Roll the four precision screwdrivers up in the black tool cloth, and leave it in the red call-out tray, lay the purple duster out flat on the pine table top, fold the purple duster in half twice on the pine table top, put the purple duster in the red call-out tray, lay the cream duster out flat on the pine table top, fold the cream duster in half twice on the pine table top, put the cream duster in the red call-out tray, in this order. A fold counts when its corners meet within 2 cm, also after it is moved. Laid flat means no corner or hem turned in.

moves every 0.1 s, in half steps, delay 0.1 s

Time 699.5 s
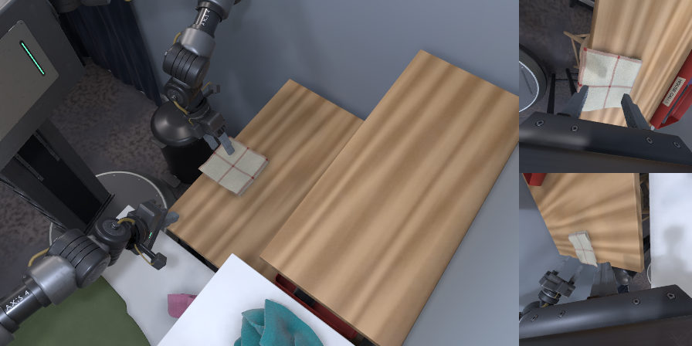C562 R445741349541574553454567442000e378675265 L470754403536589472570454446054e479670469

L478514515484500482500
L479514517485500480500
L479512517486500480496
L479510511487502484500e482558529
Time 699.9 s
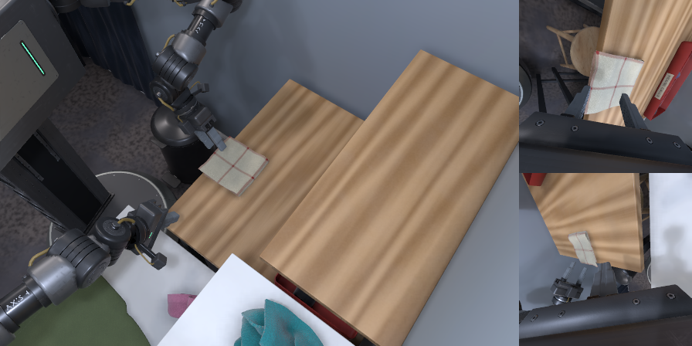C562 R445741349541574553454567442000e378675265 L465757407549578462562438452050e478680470

L481510510487500486500e460600575
L491506512492498490500e462588575
L497502512
hold
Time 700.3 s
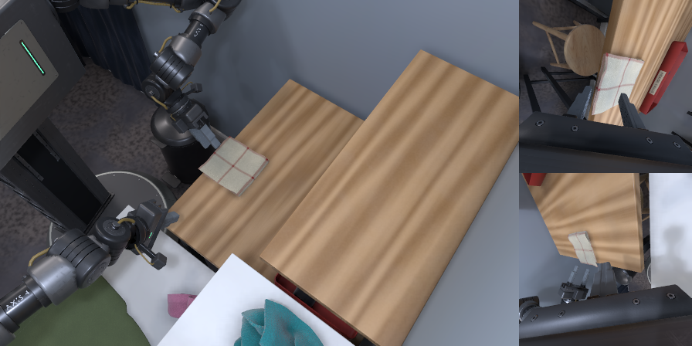C562 R445741350541574553454567442000e378675265 L463759409555572458557431456050e472694481

hold
hold
hold
hold
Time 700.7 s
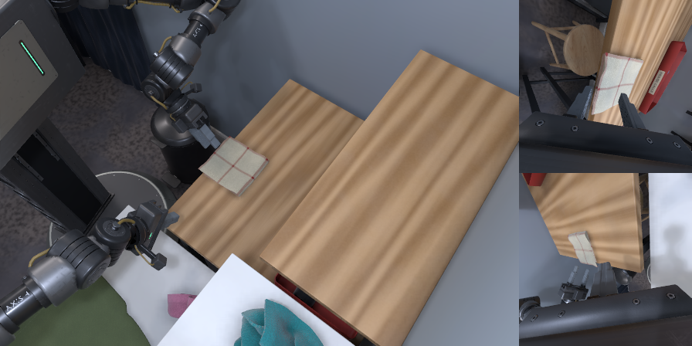C562 R445741349541574553454567442000e378675265 L463759409555572458557431456050e472694481

L500500500e491514520
Le484518539
Le482514545
Le488504540
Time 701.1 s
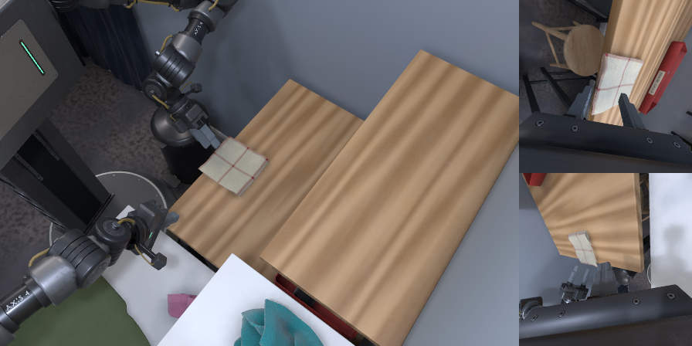C562 R445741349541574553454567442000e378675265 L463759409555573458558431456050e469696487

Le489500534
Le492496531
Le493496529
hold
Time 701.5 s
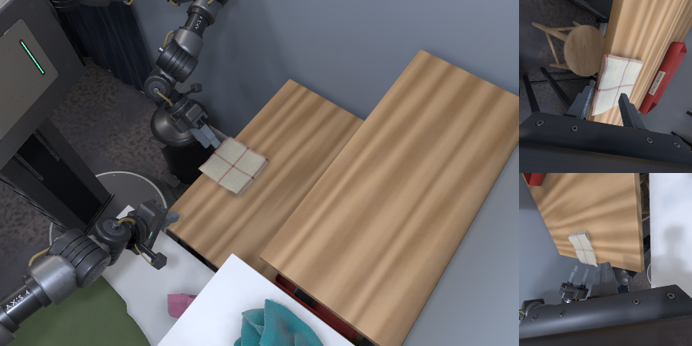C562 R445741349541574553454567442000e378675265 L463759409555572458557431456050e467696493

Le495496521
L497498495498502500500e486504523
L497504487498502500500e462548538
L501512488e430588550
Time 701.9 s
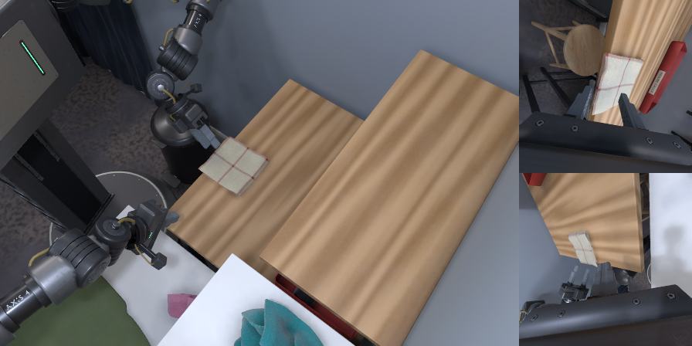C562 R445741349541574553454567442000e378675265 L462759408555572457557431456050e466696496

L508516494500502500500e411602552
L513514497e411596543
L516512494499500498500e434566523
L517514490e466536504
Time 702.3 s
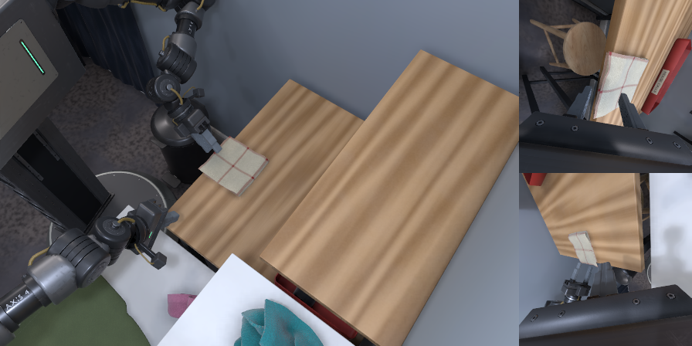C562 R445741349541574553454567442000e378675265 L464763407554572457557431455050e451714505

L520512485e492516492
L520512485500500500497e501510486
L513504489500500500497e505502489
L505496495e508496492
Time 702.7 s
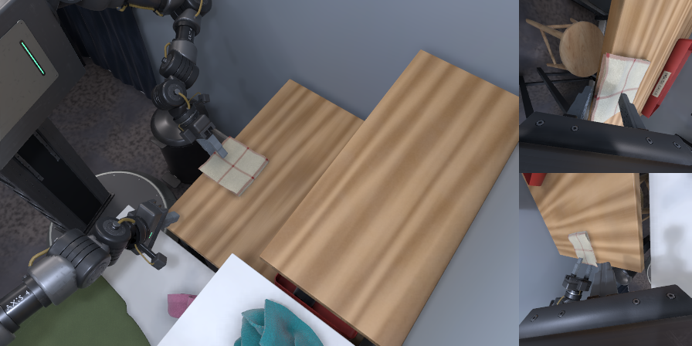C562 R445741349541574553454567442000e378675265 L468766404555572457557430456048e447719505

L500492500
L500490500500500500494
L498492500
L498496501500500500494
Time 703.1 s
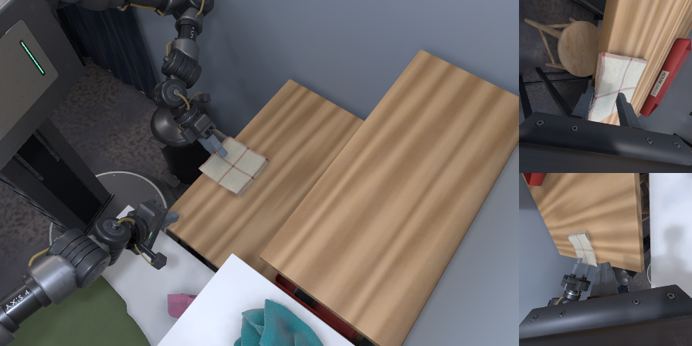C562 R445741349541574553454567442000e378675265 L468764404555572457557430456041e450717503

L495500503
L495500505500500500494
hold
L497500503500500500494
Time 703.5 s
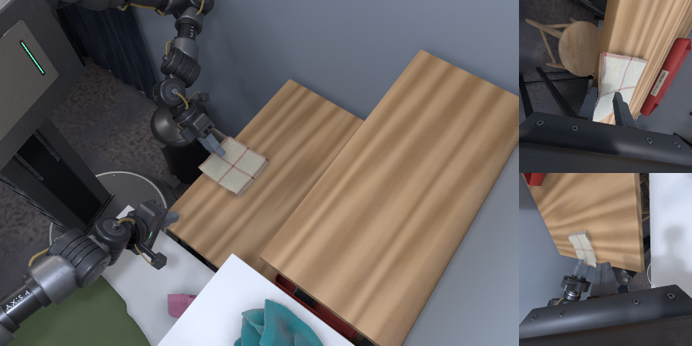C562 R445741349541574553454567442000e378675265 L467764404555572457556430456029e449717504

hold
L497502503500500500494
L495502503
L495504503500500500495
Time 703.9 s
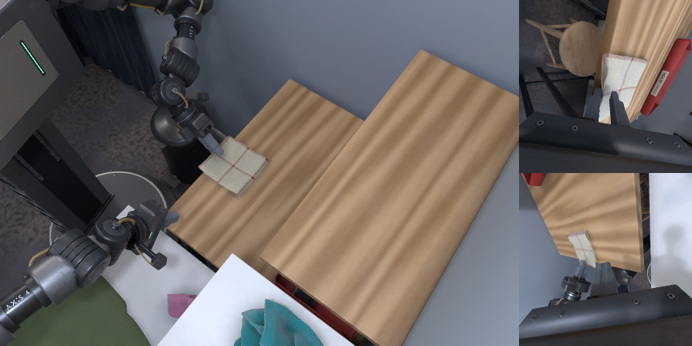C562 R445741349541574553454567442000e378675265 L466764405554572457557430456017e447718505

L498502501
hold
hold
L500498500
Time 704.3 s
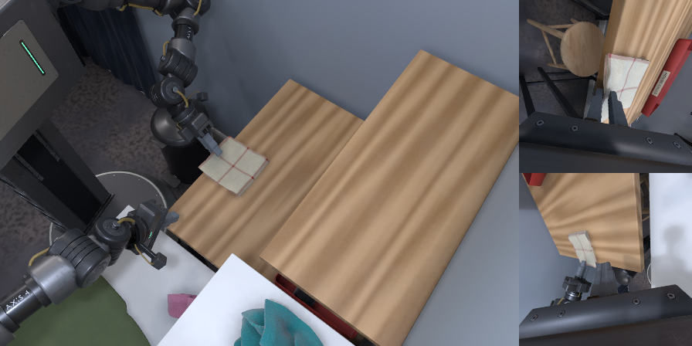C562 R445741349541574553454567442000e378675265 L466765405554572457557430456012e446719506

hold
L500500500500500500496
L500500500
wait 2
L500500500500500500497
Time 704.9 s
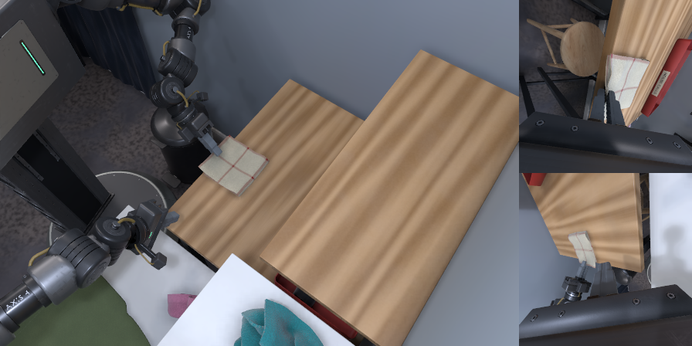C562 R445741349541574553454567442000e378675265 L466765405554572457557430456006e446719506

hold
L498502501
hold
hold
L500504500502500500504
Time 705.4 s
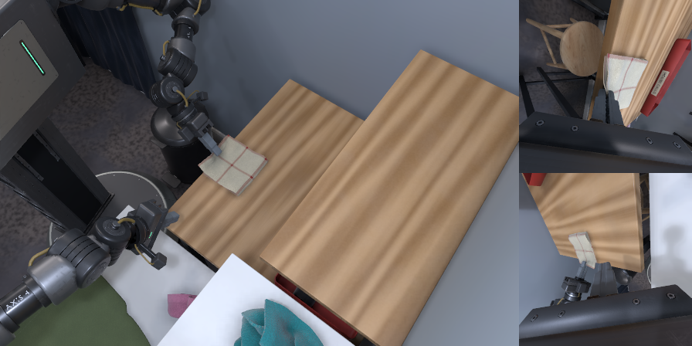C562 R445741349541574553454567442000e378675265 L466764405555572457556430456003e446719506

hold
hold
L498502501500500500500
hold
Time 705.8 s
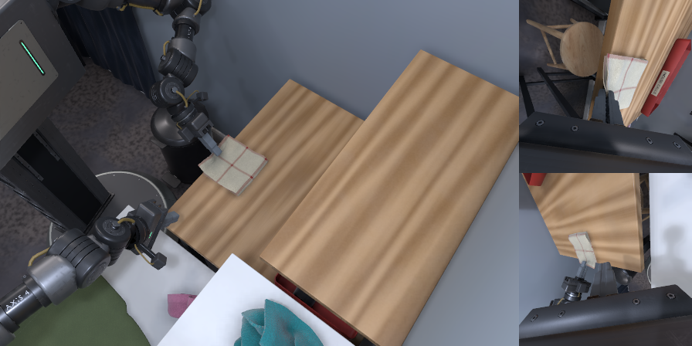C562 R445741349541574553454567442000e378675265 L466764405555572457556430456003e446719505

hold
hold
hold
L502494490500500502500e546466474
L508484485e585432443
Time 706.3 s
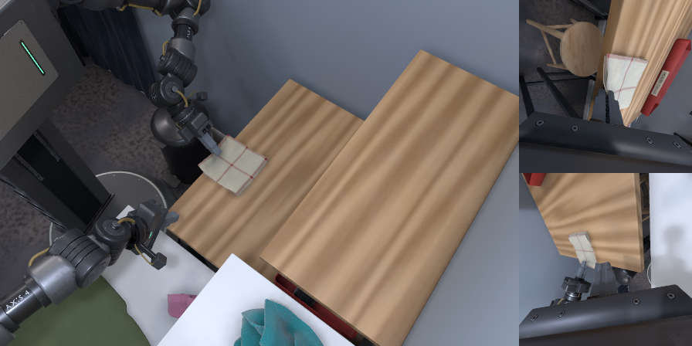C562 R445741349541574553454567442000e378675265 L466764405555572457556430456003e448717504

L516478485501500502500e603416419
L521478489505500503500e593424408
L530472489505500503500e573428409
L534468486505498505500e557430420
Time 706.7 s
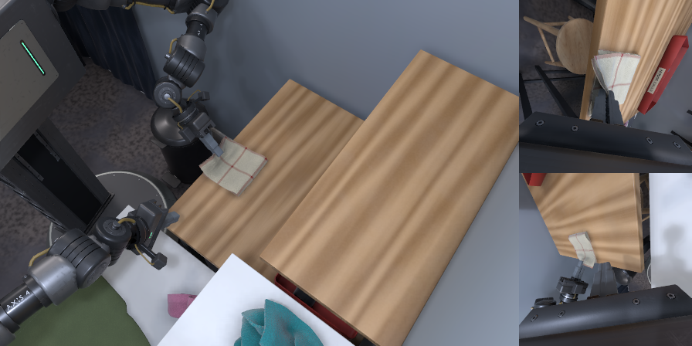C562 R445741349541574553454567442000e378675265 L469759401554572457557431455003e466702488

L535466482505498505500e548428434
L535464478507498506500e544424441
L533464475507500506500e533426453
L533464475505500505500e525426465
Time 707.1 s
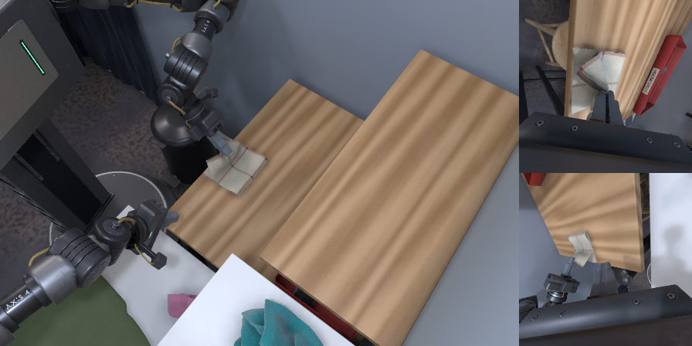C562 R445741349541574553454567442000e378675265 L476752398551576460560435453003e475688476

L533466475505500505500e520430470
L534466473503500505500e514442477
L534466471503500505500e510452478
L534466471505500505500e509464480
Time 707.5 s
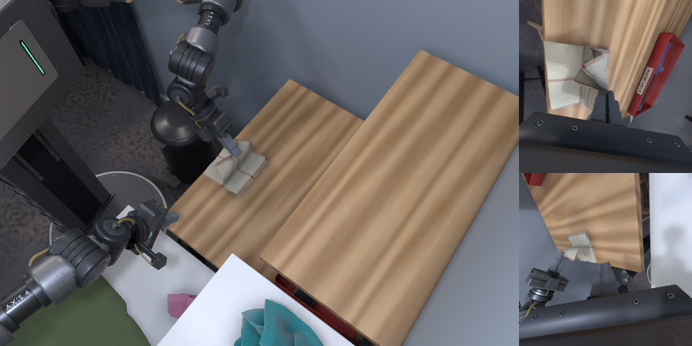C562 R445741349541574553454567442000e378675265 L482745392549579462562438452003e478676471

L534468471505500505500e507470479
L534472471503500505500
L535480474503500505500
L535490474505500505500
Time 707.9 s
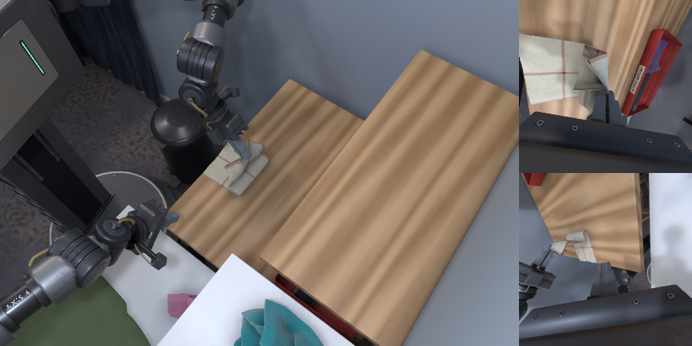C562 R445741349541574553454567442000e378675265 L490739387545582464564442450003e479671467

L534502473505500505500
L531514475505500505500
L529520476503500505500
L526520480503500505500
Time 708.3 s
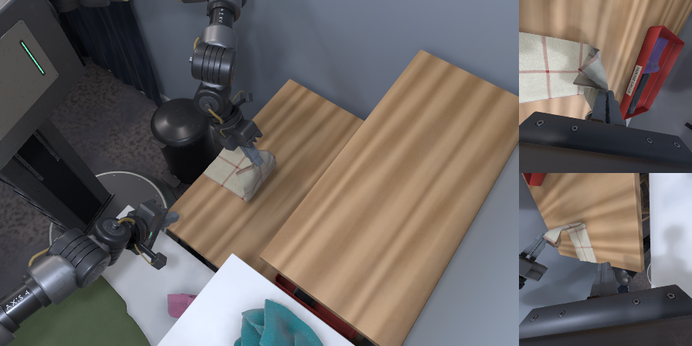C562 R445741349541574553454567442000e378675265 L496740381542585467567447448003e479671462

L523520483503500505500
L518522484503500503500
L516520487501500502500
L508512494
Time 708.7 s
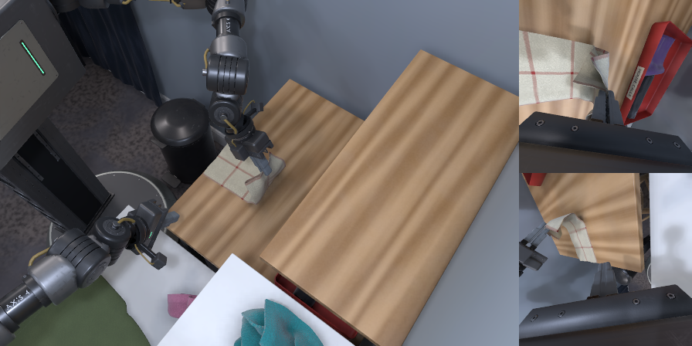C562 R445741349541574553454567442000e378675265 L501744378540586469568450447003e479674459

L502504499
hold
hold
L500498500502500500500
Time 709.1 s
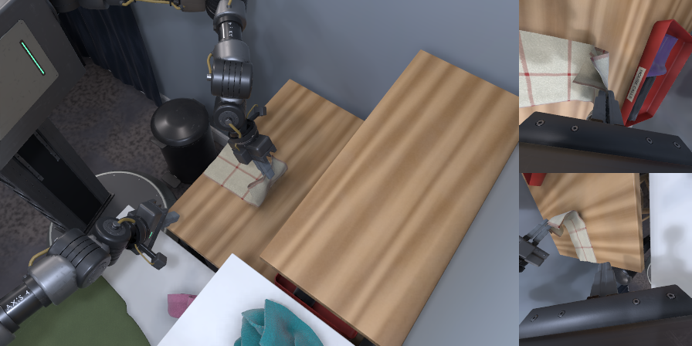C562 R445741349541574553454567442000e378675265 L502745377539587469568450447003e479674459

hold
hold
hold
hold
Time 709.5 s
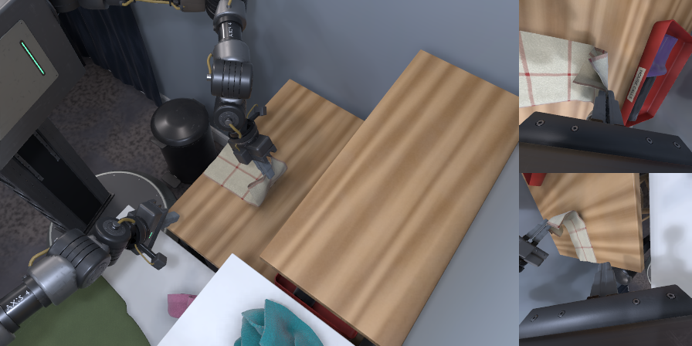C562 R445741349541574553454567442000e378675265 L502745377539587469568450446003e479674458

hold
hold
L492492506501498502500
L484484515504498507500
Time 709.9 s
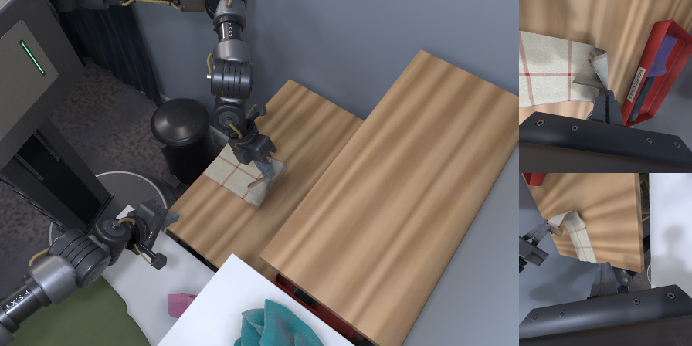C562 R445741349541574553454567442000e378675265 L501745377539587470569451447003e479673458

L481480518506498508500
L479482519506498508500e502468499
L477486519506498510500e502458499
L474490520507498512500e504452499
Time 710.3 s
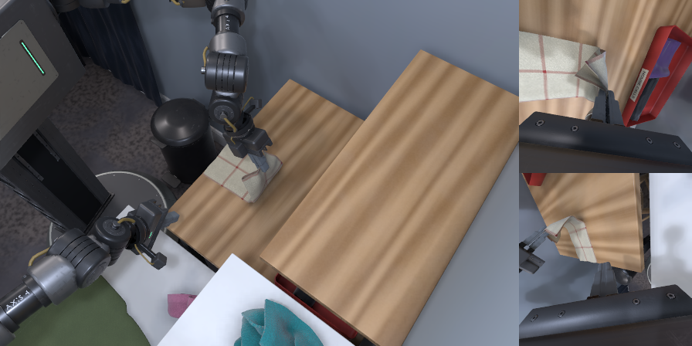C562 R445741349541574553454567442000e378675265 L497741381534590474572457446003e480667459

L474496522508498510500e501458496
L471500524508498510500e500472498
L471508524508498510500e500482498
Re500500500 L472514522506500508500e500484500
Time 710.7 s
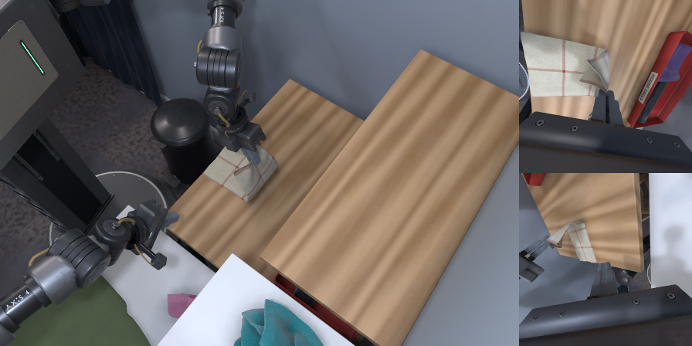C562 R445741349541574553454567442000e378675265 L492741385528593478575464445003e480662458

L472520520505500505500e500492500
L472526522505500505500e501508502
L474526520503500505500e503512505
L474526520503500505500
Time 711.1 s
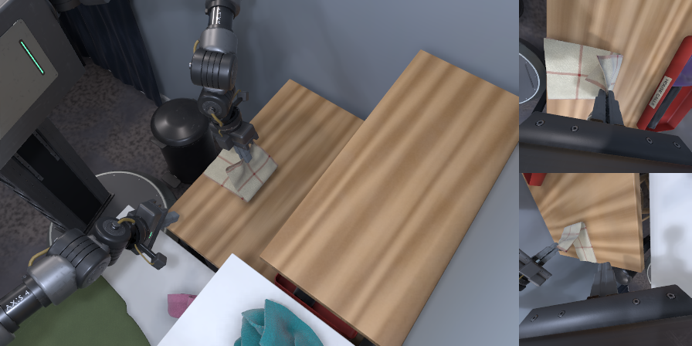C562 R445741349541574553454567442000e378675265 L486746390524595482577469444003e480661459

L475524518
L477522517501500502500
L480520515
L480520515
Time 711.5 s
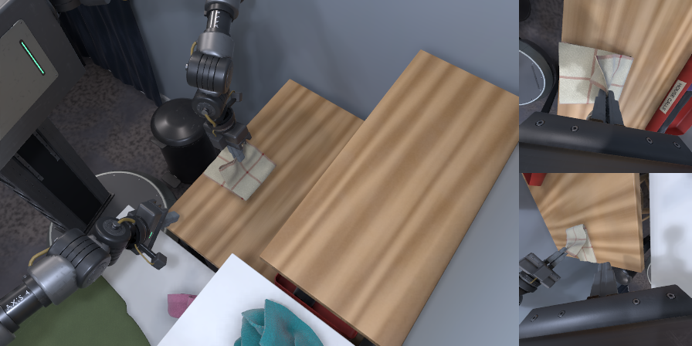C562 R445741349541574553454567442000e378675265 L482750393523596483577471444003e480663460

L480522515
L480520514
L488512507
L495504503
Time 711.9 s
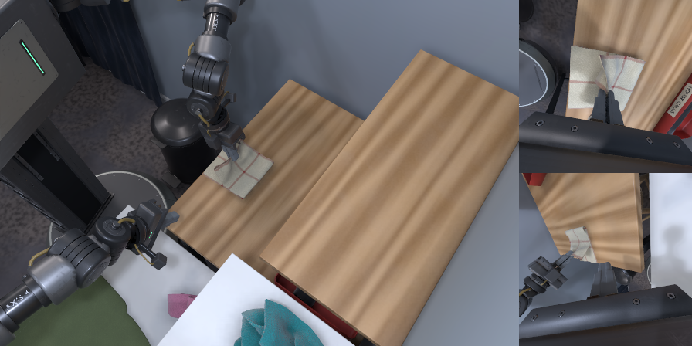C562 R445741349541574553454567442000e378675265 L478754396523596483577471444003e480667462

hold
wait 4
L500496506
L502492515
L503490519
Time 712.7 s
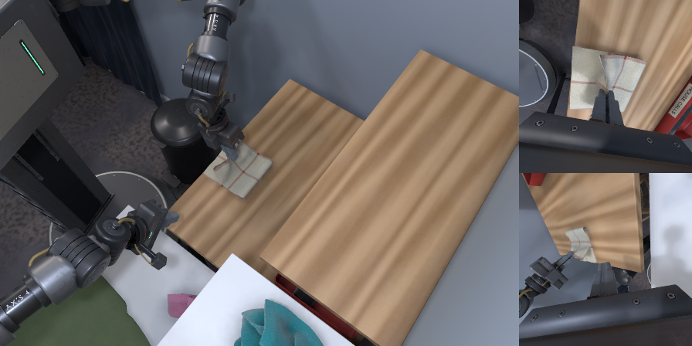C562 R445741349541574553454567442000e378675265 L478754397523596483577471444003e480667464

L503492519
L502502507
L502512492501500502500
L500518485503500505500
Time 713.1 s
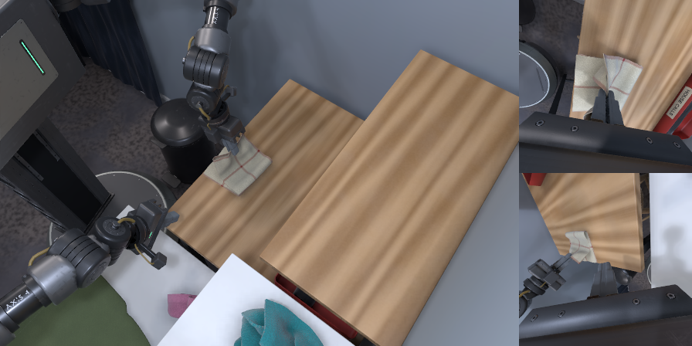C562 R445741349541574553454567442000e378675265 L478753400523596482577471444003e479666466

L500518484
L502518482503500505500
L503518480505500505500
L503516478505500505500
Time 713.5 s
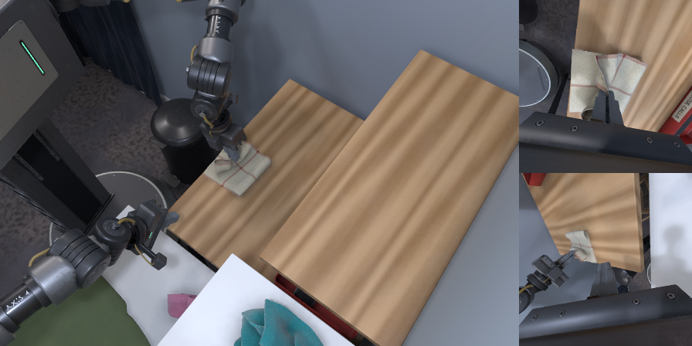C562 R445741349541574553454567442000e378675265 L479757396520597484578475443003e480669462

L502516476505500505500
L504514476504500507500
L503512478504500507500
L505510479506500508500
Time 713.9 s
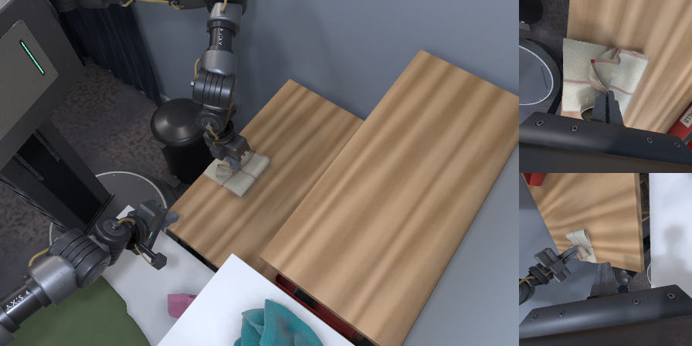C562 R445741349541574553454567442000e378675265 L479761391515598488579481442003e479671454

L505510481507500506500
L503506486
hold
L500500500500500502500
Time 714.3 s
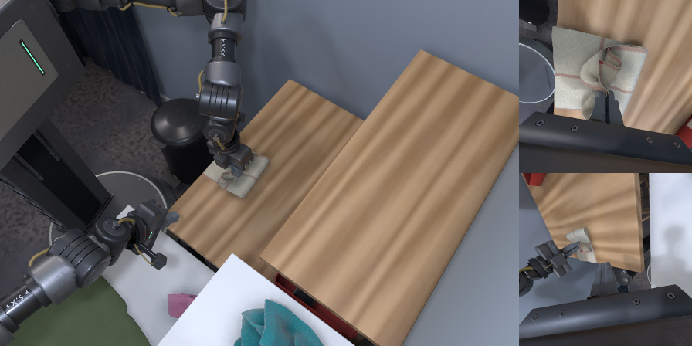C562 R445741349541574553454567442000e378675265 L480762388512599492580486442003e479671449

hold
hold
hold
hold
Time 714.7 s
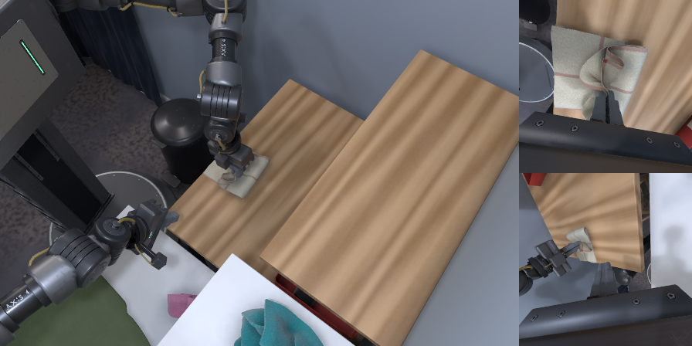C562 R445741349541574553454567442000e378675265 L480762388511599491580486442003e479671450

hold
L498500493499500498500
L496500484499500496500
L495500478497500495500
